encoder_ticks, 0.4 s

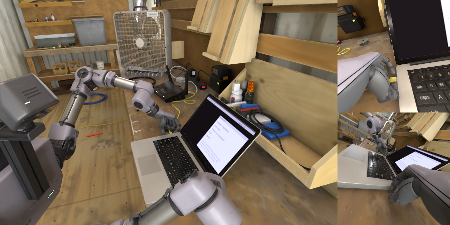R joints 83 -12 49 59 -107 -38, 632 35 22, -16 34 -93, 12 94 33, 5, tips 15 37 124, 21 57 125, 5 57 126, -12 58 122, -31 59 110. L joints -4 131 104 -73 42 -109, 504 392 5, 22 -31 -93, -77 -64 3, 9, tips 15 -29 109, 22 -63 110, 5 -43 74, -11 -40 66, -27 -38 59. Torso joints 171. Base. Camera 614 -412 541, -13 88 -46, 99 13 -4
2993,1915,2604,2718,831,1619,5,15,37,124,21,57,125,5,57,126,-12,58,122,-31,59,110,2006,3537,3230,1212,2522,805,9,15,-29,109,22,-63,110,5,-43,74,-11,-40,66,-27,-38,59,171,0,0,2048

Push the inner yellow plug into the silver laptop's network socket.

2995,1916,2600,2718,832,1617,5,15,36,125,21,57,125,5,57,125,-11,58,122,-31,59,110,2011,3529,3231,1213,2524,792,7,18,-31,108,22,-62,110,5,-43,74,-12,-40,66,-27,-38,59,171,0,0,2048
